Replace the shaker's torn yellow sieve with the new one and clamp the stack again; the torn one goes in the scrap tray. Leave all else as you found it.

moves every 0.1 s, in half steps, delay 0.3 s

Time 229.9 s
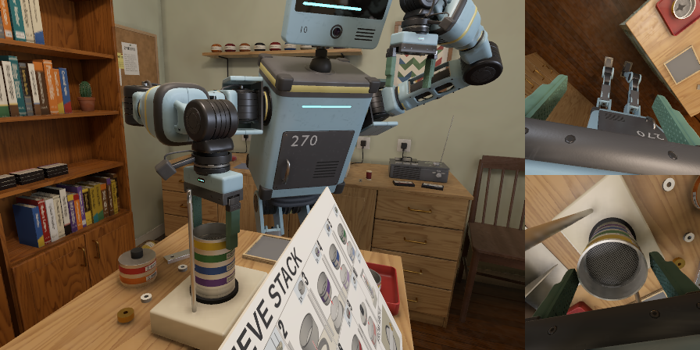C514 R479569387500600500426500567091e431510448 L599497469500600499404500471110e662478496

R471444518500488498504
R445452533500482500500
R424472546500478500500
R412496552502474500500
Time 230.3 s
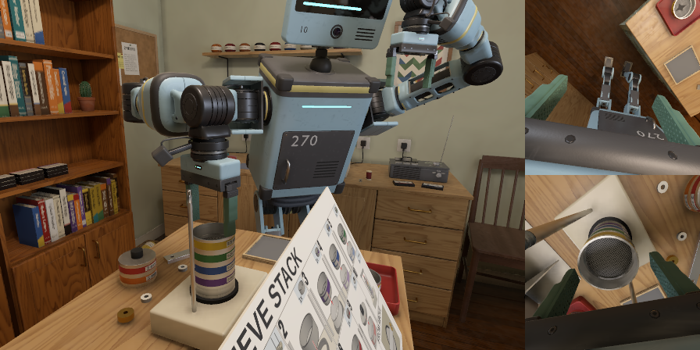C514 R477562389501600500424501565091e430509449 L599497469500600499404500471110e662478496

R410518551502474500504
R415540546500476500500
R423556540500478500500
R429566539502486500500
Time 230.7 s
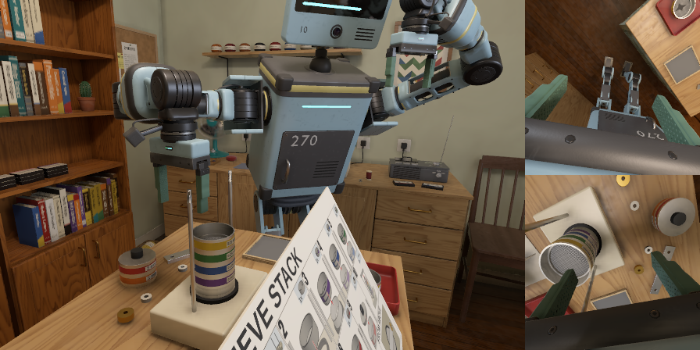C514 R463557397501600500415501553095e419509461 L599497470500600499404500471110e662478496

R431572540500492500500
R436576538
R443576534
R457568525
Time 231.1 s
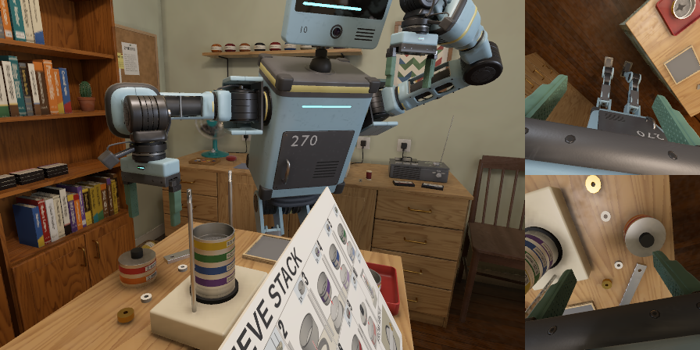C514 R444570408501600500408500539099e410512475 L599497469500600499404500471110e662478496

R472552516
R488528507
R497510503
hold
